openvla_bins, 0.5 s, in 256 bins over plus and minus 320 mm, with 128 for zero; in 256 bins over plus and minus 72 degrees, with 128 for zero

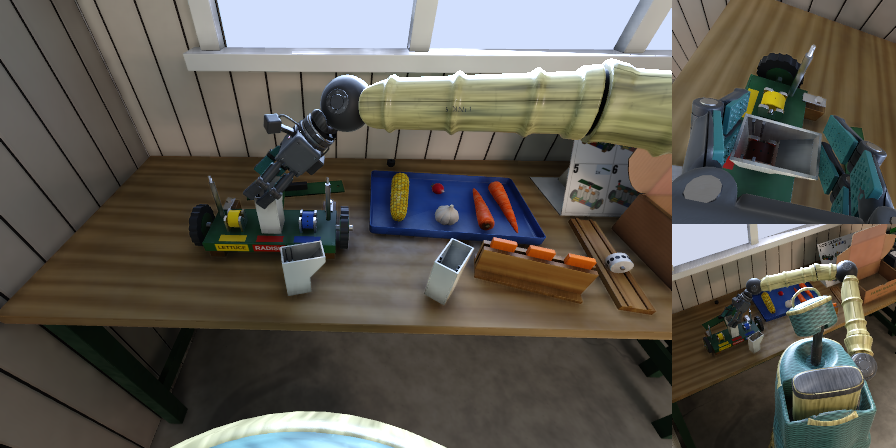R -148 -81 600, -72 50 48, 3 -67 74, 76. Base. Camera 496, 0 -74 -67

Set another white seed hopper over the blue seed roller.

129 127 127 128 128 128 202 128 128 128
